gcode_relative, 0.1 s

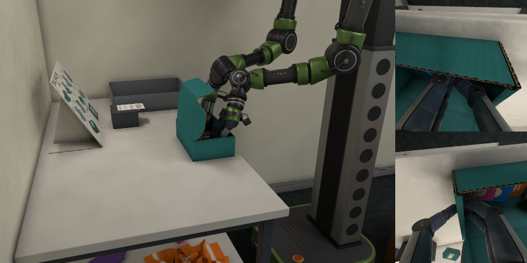R 524 -102 861, 34 12 -93, -2 99 12, 3, tips 0 -13 144, 12 7 146, -12 7 146. L 527 85 843, 41 -20 -89, 8 98 -18, 0, tips 0 -18 142, 12 -21 158, -12 -21 158. Base. Camera 932 1227 1375, -26 -89 -38, -96 28 0

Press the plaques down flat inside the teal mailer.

T1 G91 G1 X0.0 Y0.0 Z0.0 A0.0 B0.0 C0.0 S0.0
T2 G91 G1 X0.1 Y0.0 Z-2.1
T2 M100 (index) 0.0 -1.0 0.1
